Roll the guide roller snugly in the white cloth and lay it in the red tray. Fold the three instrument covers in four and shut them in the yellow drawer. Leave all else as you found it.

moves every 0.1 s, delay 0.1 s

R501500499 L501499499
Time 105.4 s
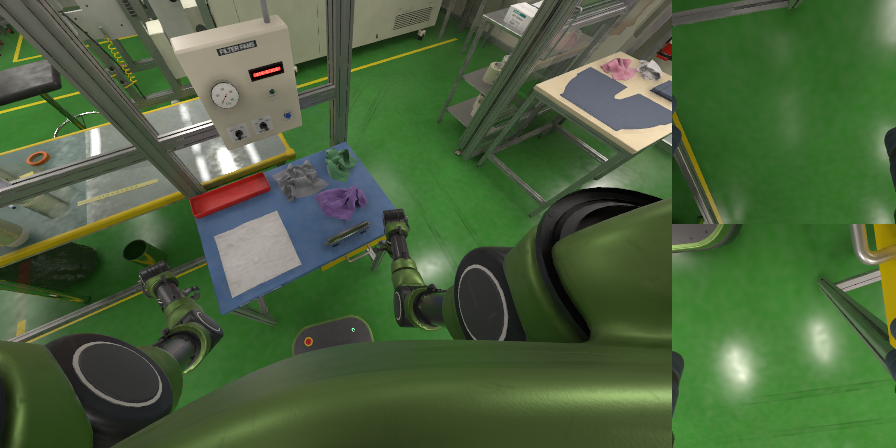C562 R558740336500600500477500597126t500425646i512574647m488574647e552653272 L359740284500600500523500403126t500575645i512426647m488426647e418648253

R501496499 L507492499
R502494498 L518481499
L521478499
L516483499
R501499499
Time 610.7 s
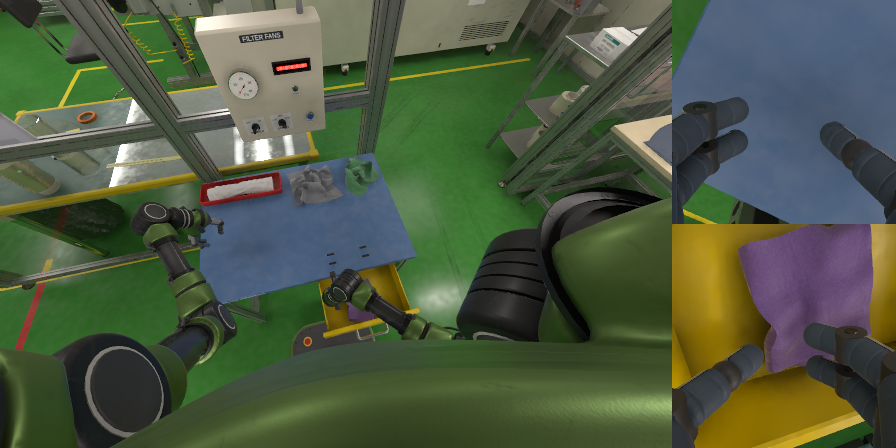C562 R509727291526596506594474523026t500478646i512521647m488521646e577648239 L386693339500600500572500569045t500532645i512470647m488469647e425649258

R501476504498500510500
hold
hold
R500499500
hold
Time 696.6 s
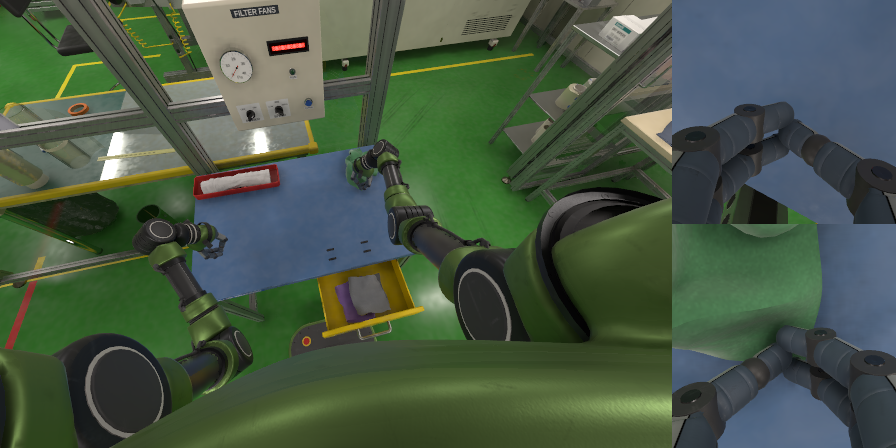C562 R528708410500600501593500463000t500497644i512504646m488505646e549632319 L398688324500600500570500572000t500505644i512497646m488497646e436653244

Rt500521487i500483491m500484492
R500502499
hold
Rt500518489m500486493
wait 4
R496501493
R490501485
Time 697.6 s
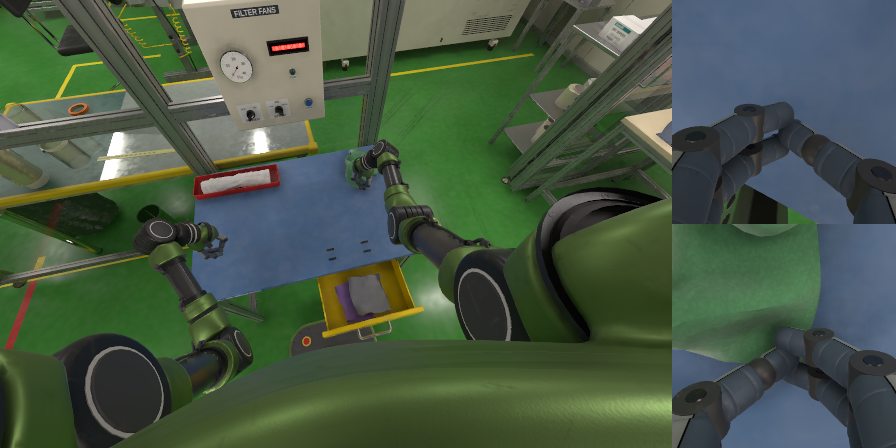C562 R528708409500600501593500463000t500501643i512502645m488504645e549632319 L398688324500600500570500572000t500505644i512497646m488497646e436653244

R485502477
R482502472
R481501471
R480502471499500500500
R481502471
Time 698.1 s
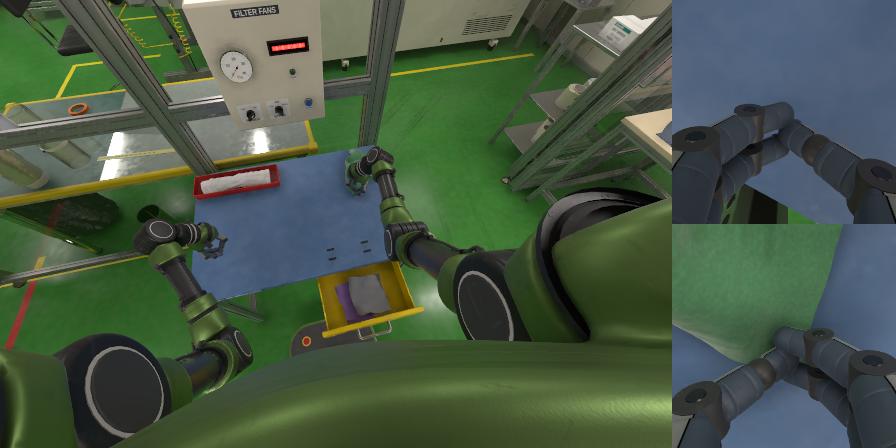C562 R521709400500600501593500463000t500501643i512502645m488503645e546640308 L398688324500600500570500572000t500505644i512497646m488497646e436653244

R481502471
R481502471
R481502471
R480502472
R480502472
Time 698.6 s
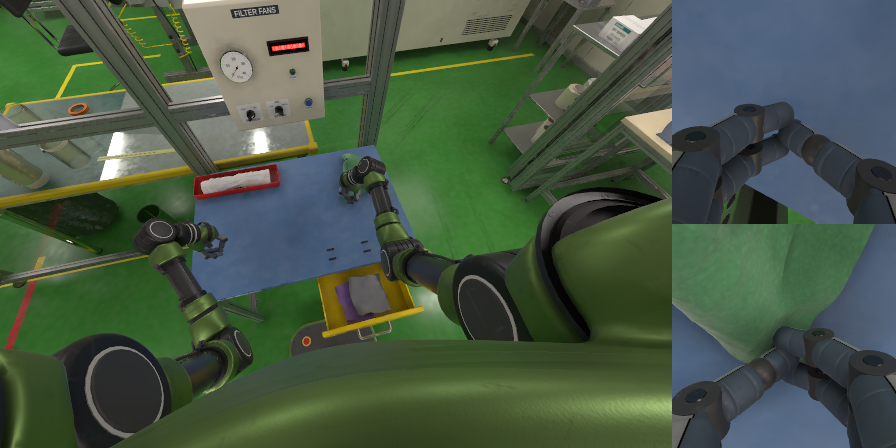C562 R513709389500600500593500463000t500501643i512502645m488503645e545645298 L398688324500600500570500572000t500505644i512497646m488497646e436653244

R479502473
R478502473499501500500
R477502474
R476502475
R476502476500501500500
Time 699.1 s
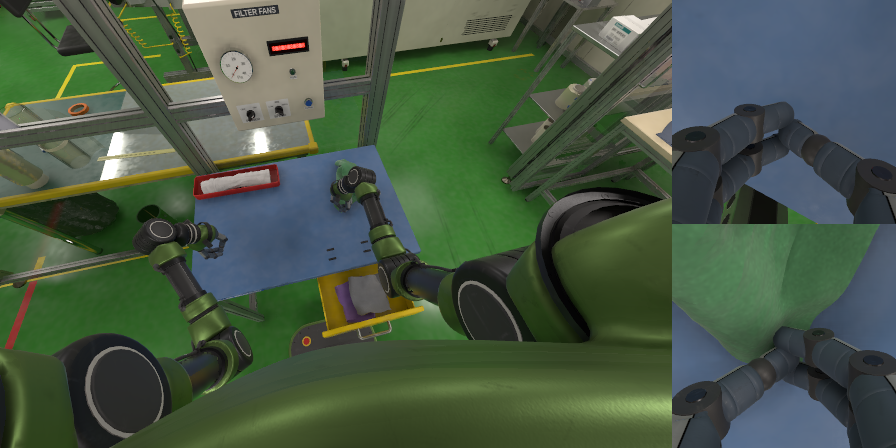C562 R504709379500600500593500463000t500501643i512502645m488503645e543649290 L398688324500600500570500572000t500505644i512497646m488497646e436653244

R476502476500502500500
R476502476
R476502476499502500500
R476502476
R476502476499502501500
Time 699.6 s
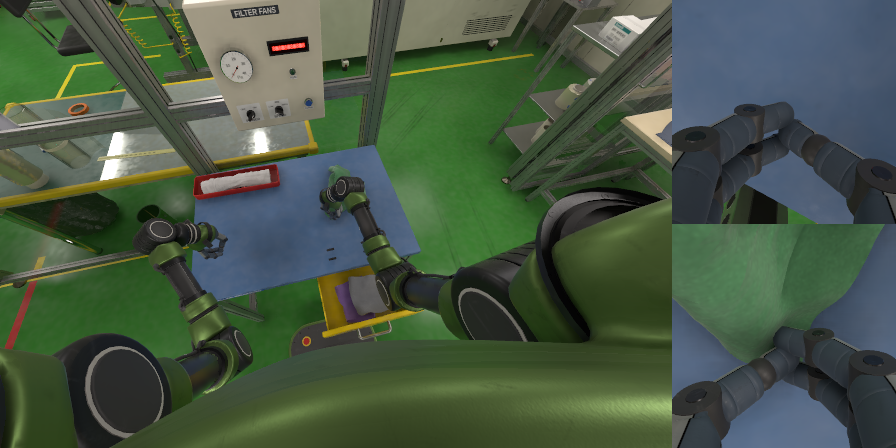C562 R494709370501600500592499460000t500501643i512502645m488503645e542650283 L398688324500600500570500572000t500505644i512497646m488497646e436653244

R476502476
R475502477500502501500
R474502478500502500500
R474502479500502500500
R473502480500502500500
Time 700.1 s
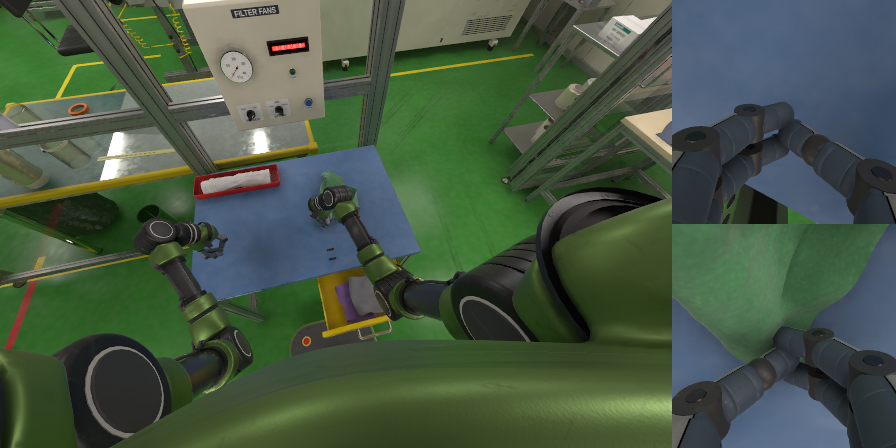C562 R483709362500600500591500458000t500501643i512502645m488503645e541651279 L398688324500600500570500572000t500505644i512497646m488497646e436653244

R473502480500502500500
R472502481500502500500
R472502481499502500500
R472501481499502501500
R473501481500503501500
